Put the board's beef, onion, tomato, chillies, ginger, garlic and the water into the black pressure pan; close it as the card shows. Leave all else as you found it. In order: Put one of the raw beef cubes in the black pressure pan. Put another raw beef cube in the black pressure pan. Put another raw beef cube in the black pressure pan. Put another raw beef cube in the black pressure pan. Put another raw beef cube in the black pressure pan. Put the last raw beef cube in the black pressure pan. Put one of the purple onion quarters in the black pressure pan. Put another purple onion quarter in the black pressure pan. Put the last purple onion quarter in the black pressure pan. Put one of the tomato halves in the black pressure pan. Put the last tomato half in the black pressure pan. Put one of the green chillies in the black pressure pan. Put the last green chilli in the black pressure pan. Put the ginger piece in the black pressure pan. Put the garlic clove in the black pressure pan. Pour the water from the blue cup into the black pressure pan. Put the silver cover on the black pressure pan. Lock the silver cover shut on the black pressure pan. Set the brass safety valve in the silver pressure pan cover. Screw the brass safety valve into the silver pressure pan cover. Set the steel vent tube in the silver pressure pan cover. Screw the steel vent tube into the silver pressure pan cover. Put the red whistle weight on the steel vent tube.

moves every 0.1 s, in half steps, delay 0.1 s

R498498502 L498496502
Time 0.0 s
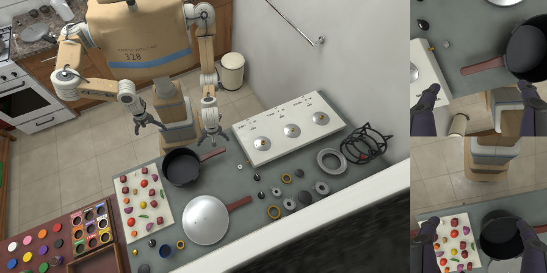C562 R408732377500600500599500515126t500426646i500574647e361638376 L488736359500600500401500485126t500575646i500426647e486700424

B502502504
B508506516
L502498502 B517511531
B524516545
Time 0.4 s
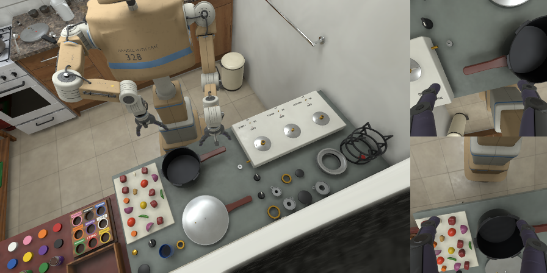C562 R414732374500600500598500520126t500426646i500574647e368638371 L495736360500600500402500480126t500575646i500426647e491700424

B529521557
B533525566
B535526569
B535525567
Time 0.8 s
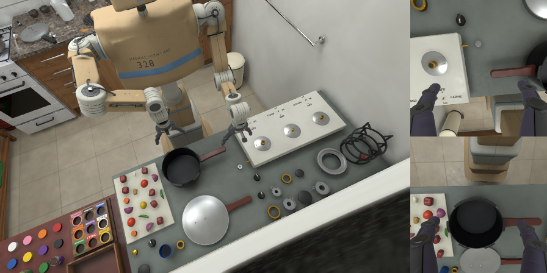C562 R444733363500600500593500538126t500426646i500574647e398638352 L526736365500600500407500462126t500575646i500426647e509700428

B533524563
B527520553
B521515541
B514509526
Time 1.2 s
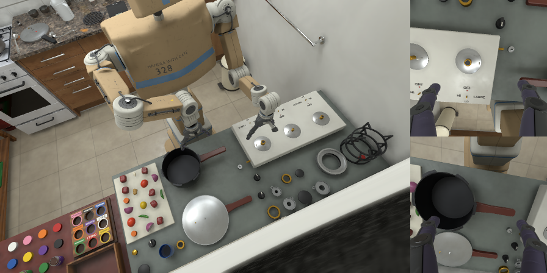C562 R471733360499600500585500552126t500426646i500574647e427638341 L552737375499600500415499448126t500575646i500426647e524700434

B506504512
hold
hold
hold
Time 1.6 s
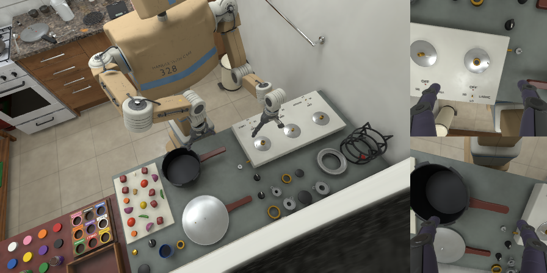C562 R473732360500600500584500554126t500426646i500574647e431638340 L554736376500600500416500446126t500575646i500426647e526700435

hold
R500498500
L502498502498498498500
L512498504496494494500
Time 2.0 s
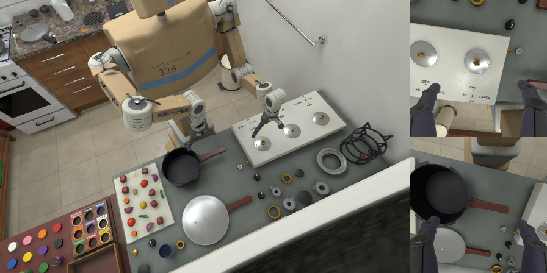C562 R474733359500600500584500554126t500426646i500574647e431638340 L555736376500600499416500446126t500575646i500426647e526700435

L528500504494490488500
L546500504488484482500e512506516
L562498506482478476500e512510524
L570494508478476472500e516512532
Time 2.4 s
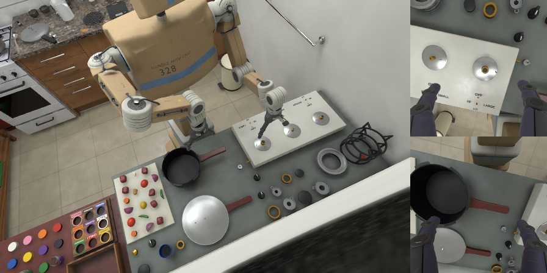C562 R474732359500600500584500554126t500426646i500574647e431638340 L565737377513599492423505436126t500575646i500426647e529702439

L576488508472474470500e522514540
L576482510464472472500e524514548
L570474510458474474500e526512554
L558468512454480478500e528510560
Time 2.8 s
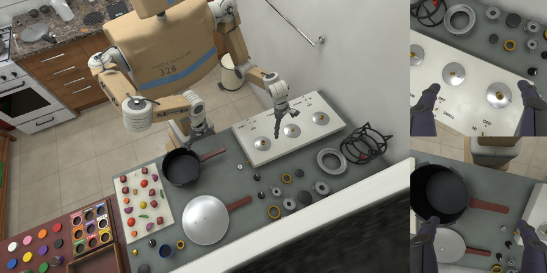C562 R474732359500600500584500554126t500426646i500574647e431638340 L582733378537589474439502421126t500575646i500426647e533705449

L542464512450488484500e530508566
L514464498450506492500e536500568
L484458470456532496500e550486558
L466440440464558488500e570466542
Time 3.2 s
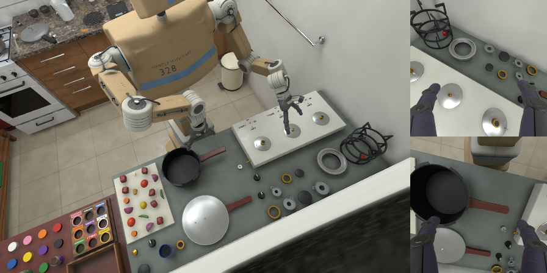C562 R474732360500600500584500554126t500426646i500574647e431638340 L587725375541571443434479427126t500575646i500426647e541705464

L458428428472572478500e582450532
L452432440478574476500e582440528
L448442462482572478500e578432530
L448456488486568482500e570432532
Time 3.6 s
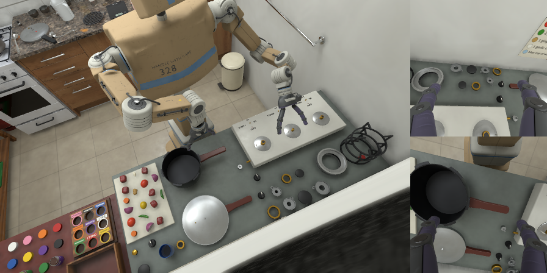C562 R474733359500600500584500554126t500426646i500574647e431638340 L576712362513555417405484474126t500575646i500426647e558694471

L452468510490562486500e558434532
L460478526494556488500e548434532
L470484538496548488500e542434534
L480488544498542486500e534438534
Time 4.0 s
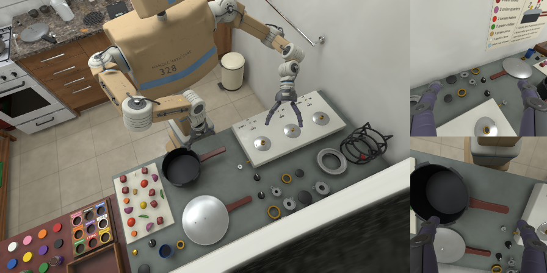C562 R474732360500600500584500554126t500426646i500574647e430638340 L567707367483551416401493515126t500575646i500426647e568680479

L488492548498536488500e528442530
L494494544500528492500e520452524
L498496538500520494500e512468516
L498494526500512496500e506480510
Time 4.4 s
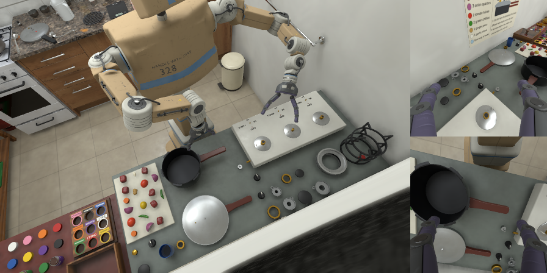C562 R474732360500600500584500554126t500426646i500574647e430638340 L565707377469553421406499535126t500575646i500426647e573669486

L496496512500506498500e504490502
hold
hold
L498496502
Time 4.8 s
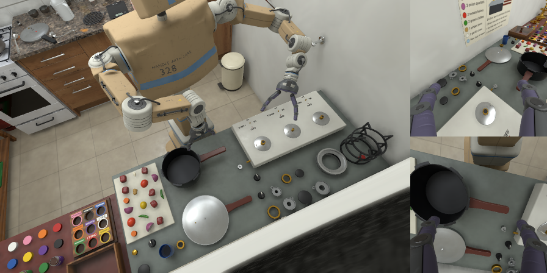C562 R474732359500600500584500554126t500426646i500574647e430638340 L565706378468553422407500538126t500575646i500426647e573668487

hold
R498500502 L496500502
R498508502e500524500 L496508502e498518492
R496520500e496544496 L496518500e496536492
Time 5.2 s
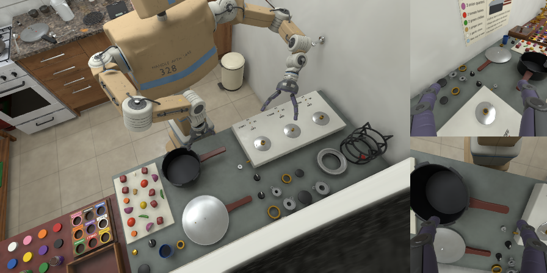C562 R474733360500600500584500554126t500426646i500574647e430640340 L565707378468553422407500538126t500575646i500426647e573669487

R496532500e496558496 L496530500e496548490
R496542500e498564498 L496540500e496552492
R496548500e500566500 L496548502e496554492
R496544502e500558500 L496542502e496552492
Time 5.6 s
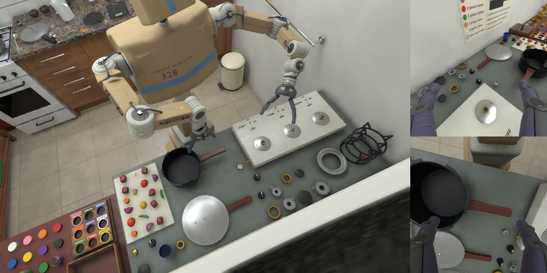C562 R474743359500600500584500554126t500426646i500574647e429654339 L565717378468553422407500538126t500575646i500426647e572680486

R498536502e500550500 L498536502e498546492
R496538502e500550500 L496538502e500546492
R496538502e500550500 L496536500e500546492
R496540502e500552500 L496538500e498548492
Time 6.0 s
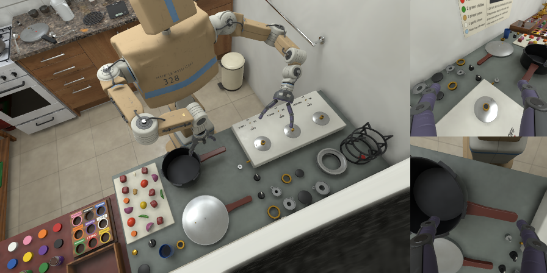C562 R474752360500600500584500554126t500426646i500574647e429665339 L565726378468553422407500538126t500575646i500426647e571690486

R498536500e502548500 L498536500e498546492
R498536500e502548502 L496536502e500546494
R496542502e502554500 L496540502e500548494
R496544500e500556500 L496542502e498550492
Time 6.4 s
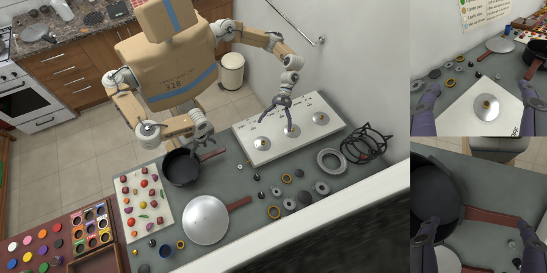C562 R474761360500600500584500554126t500426646i500574647e429676338 L565735378468553422407500538126t500575646i500426647e571700486

R498538500e500550500 L498538500e498548492
R496534500e502546500 L498534500e500546492
R496538502e502546500 L496536502e500548492
R498538502e502544500 L496536502e498550492
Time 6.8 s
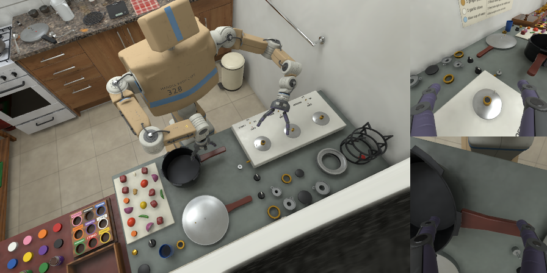C562 R474770359500600500584500554126t500426646i500574647e429686338 L565744378468553422407500538126t500575646i500426647e571710485

R498530502e502536500 L496530502e500546492
R498516500e502522500 L496516500e500534492
R496506500 L496504500e500518492
hold
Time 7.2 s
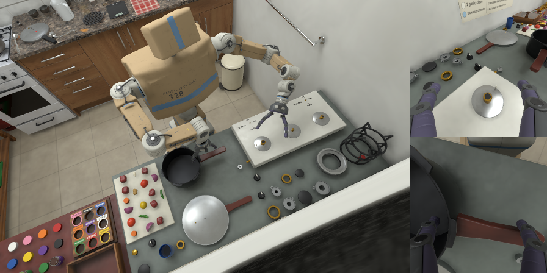C562 R474774359500600500584500554126t500426646i500574647e429692338 L565748378468553422407500538126t500575646i500426647e571718484

hold
L498498502
hold
R498496502
R498484502e502478500
R496466500e500454498
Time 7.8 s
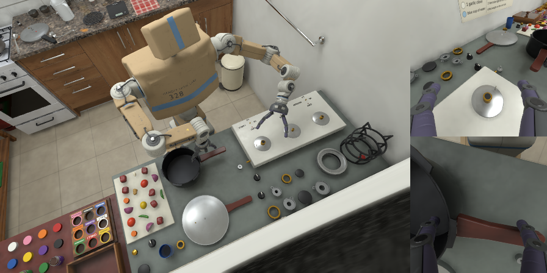C562 R474774360500600500584500554126t500426646i500574647e429690338 L565748378468553422407500538126t500575646i500426647e570718484

R492442496500498500500e498430494
R482428486t500507500i500493500e486414496
R456444462500498500500t500512500i500488500e454414482
R432470442t500511500i500489500e430430474
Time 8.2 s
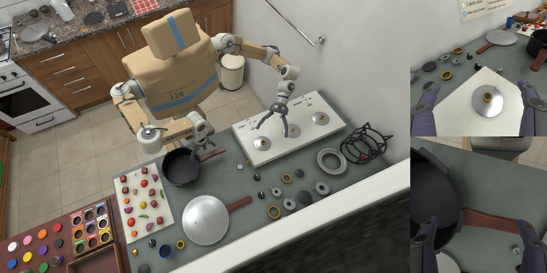C562 R472762357500600500584500555124t500430646i500570647e424673336 L565748378468553422407500538126t500575646i500426647e570718484

R418488430502498500500t500509499i500490499e420448474
R418496428t500507500i500489500e418472474
R418500428500498500500t500506500i500489500e418494476
R418502428t500506500i500488500e416500480
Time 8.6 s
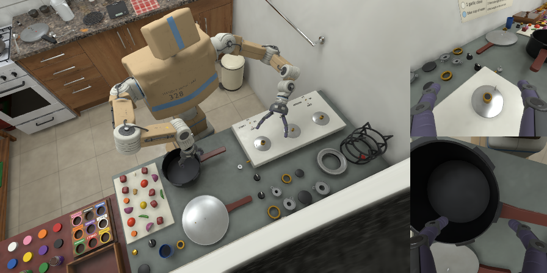C562 R455760342501600500583499556097t500442646i500556647e405666330 L565748378468553422407500538126t500575646i500426647e570717484

R418500430500498502500t500506500i500489500
R418500428t500507500i500489500
R418500428500498500500t500508500i500488500
R418502426498498500500t500508500i500488500
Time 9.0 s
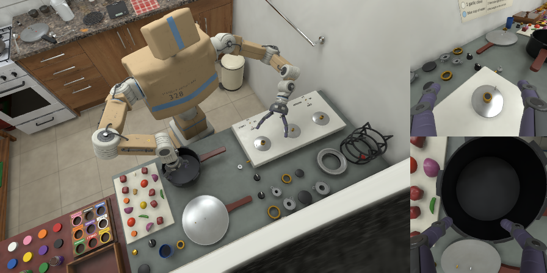C562 R437760326500600501582499557076t500450646i500542647e386666327 L565748378468553422407500538126t500575646i500426647e570717485

R420506430498498500500t500508500i500494500
R420512432t500508500i500495500
R420522430498498502500t500508500i500496500
R424532432498496502500t500501500
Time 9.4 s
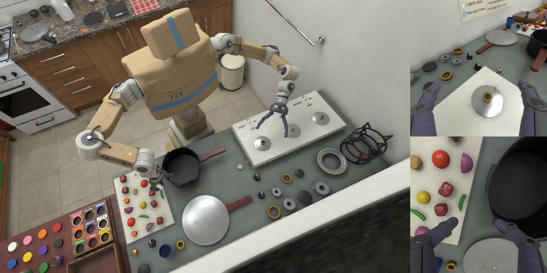C562 R420763310501600501581499558057t500460646i500534647e373670328 L565748378468553422407500538126t500575646i500426647e570718485

R432534438t500509498i500483496e474530500
R440530446t500505500i500499500e486532498
R456520462
R472512478t500502501
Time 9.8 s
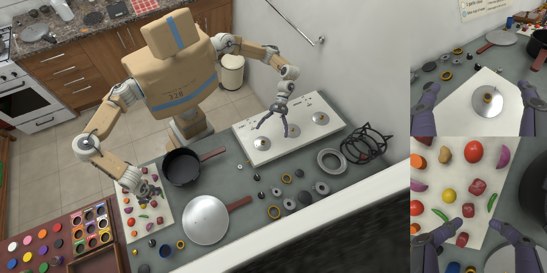C562 R406770297500600501581500559041t500467646i500525646e369675328 L565748378468553422407500538126t500575646i500426647e570717485

R488504492
hold
hold
hold
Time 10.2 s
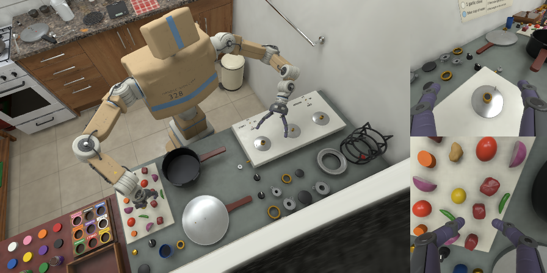C562 R404771295500600500580500559045t500469646i500530647e369676328 L565748378468553422407500538126t500575646i500426647e570717485

hold
R500496504
hold
hold
R500498502500498500500
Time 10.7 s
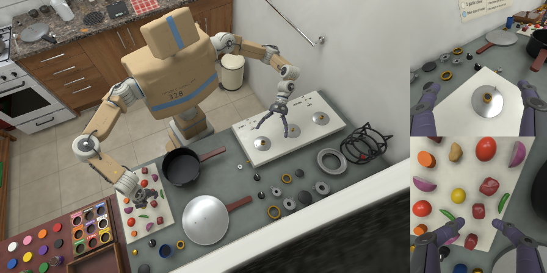C562 R404771295500600500580500559045t500469646i500530647e369676328 L565748378468553422407500538126t500575646i500426647e570717485

R500506502500494500500
R500518502500490500500
R500536500500484500500e510532494
R500548500500480498500e512534494
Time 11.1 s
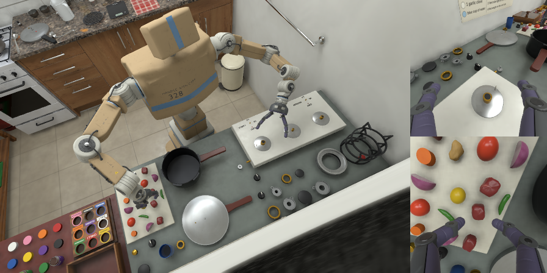C562 R404774295500600500577500564045t500469646i500530647e370679328 L565748378468553422407500538126t500575646i500426647e570717484

R500550500500486498500e516528492
R500544502e516524498
R500534502e514522496
R500520502498500500500e510516498
